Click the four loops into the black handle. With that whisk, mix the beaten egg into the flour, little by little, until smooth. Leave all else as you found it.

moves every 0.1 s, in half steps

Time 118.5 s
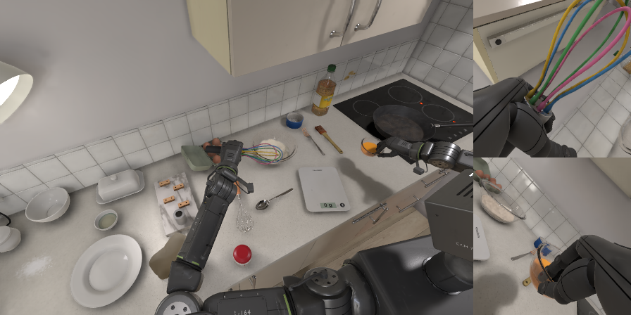C549 R635676407474589536438455565000t514530605i521542606m504540603r490542602l479548592e718644327 L497642386511564576483576438009t513498605i516475571m505477566r493480565l485470583e467644267

hold
Rt499525489i496486493m500499499l498498499
hold
Ri497487494
Ri500488496m500498499
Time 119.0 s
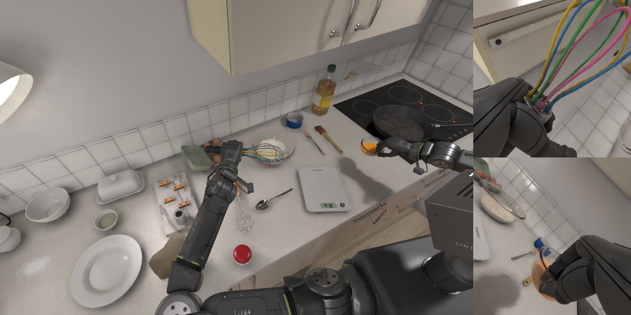C549 R635676407474589536438455565000t513531604i517544606m504541603r490541602l477547591e718644327 L497642386511564576483576438009t513498605i516475571m505477566r493480565l485470583e467644267

Ri500486495
Rt499522490i499484494
hold
hold
Ri502489496
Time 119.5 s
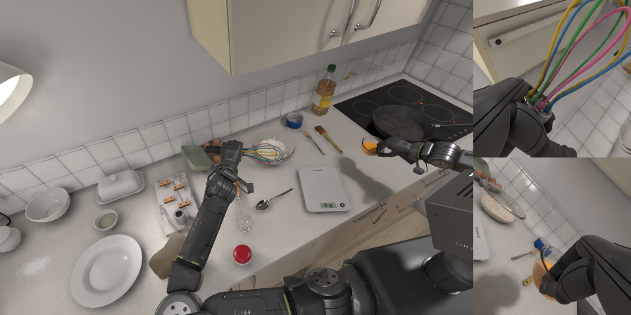C549 R635676407474589536438455565000t513531604i514543606m504541603r490541602l477547591e718644327 L497642386511564576483576438009t513498605i516475571m505477566r493480565l485470583e467644267

Rt503523490i502485494r500499499
hold
hold
hold
hold
